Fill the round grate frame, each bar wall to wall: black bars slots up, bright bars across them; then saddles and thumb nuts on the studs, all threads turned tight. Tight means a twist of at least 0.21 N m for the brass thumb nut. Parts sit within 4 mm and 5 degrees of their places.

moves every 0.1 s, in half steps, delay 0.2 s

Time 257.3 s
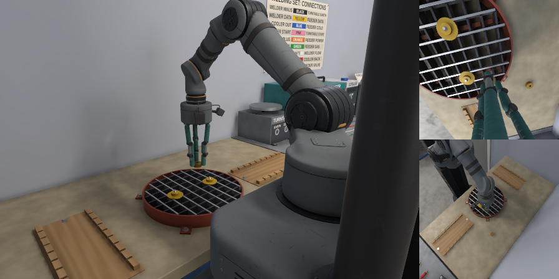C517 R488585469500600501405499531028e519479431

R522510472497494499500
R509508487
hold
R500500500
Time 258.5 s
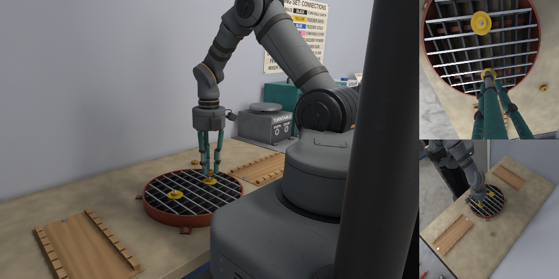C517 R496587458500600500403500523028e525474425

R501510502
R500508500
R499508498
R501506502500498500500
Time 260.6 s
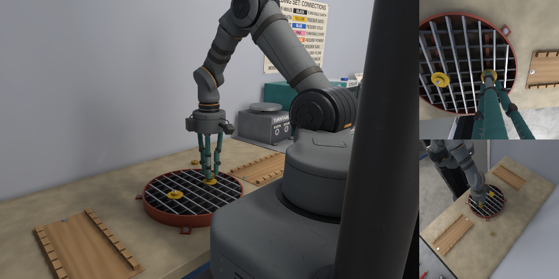C517 R497589458500600500514500599028e523474426

R499500503500600500500
R498500501500600500500
R498500501500602500500
R498500501500602500500
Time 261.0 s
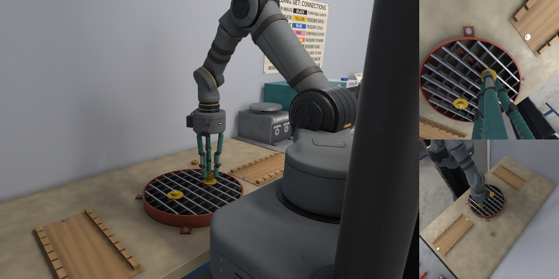C517 R497589458500600500579500561028e523474426

R498500501500600500500
R499500503500602500500
R499500503500606500500e503504501
R499500503500608500500
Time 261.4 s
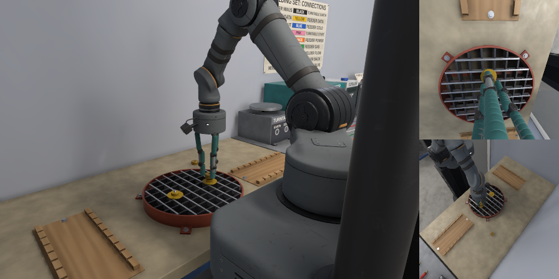C517 R497589458500600500598500478028e523473427

R498500501500608500500
R498498501499608498500
R499498503500608500500
R499498503500608500500
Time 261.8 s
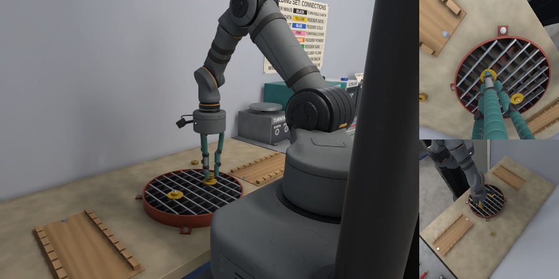C517 R497589458499600500550500413028e523473427

R499498503500606500500
R498498501502608499500
R498496501499600498500
R499496503500562500500
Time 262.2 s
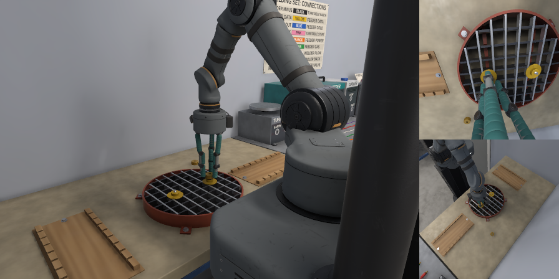C517 R497589458499600500470500405028e522472427

hold
hold
hold
R500500500500500500500
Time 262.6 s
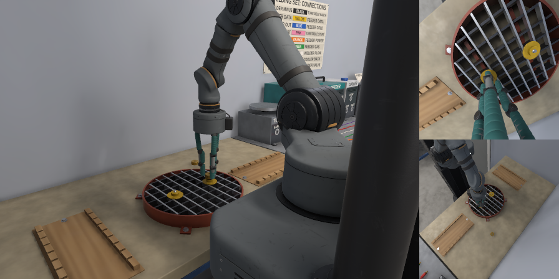C517 R497589458500600500437500422028e521472427

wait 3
R500498500500454500510
R500498500500406500500
R500500500500392500500
R500502500500390500500
R500502500500390500500
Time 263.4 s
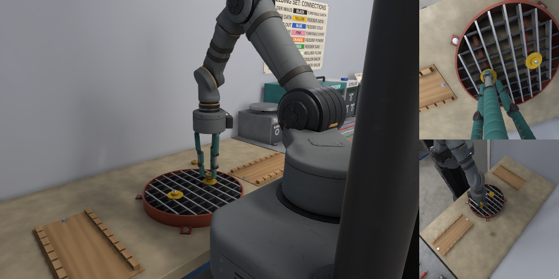C517 R496589458500600500467500406036e521472427

R502500499500392500500
R502500499500392500500
R500500500500392500500
R500502500498392501500
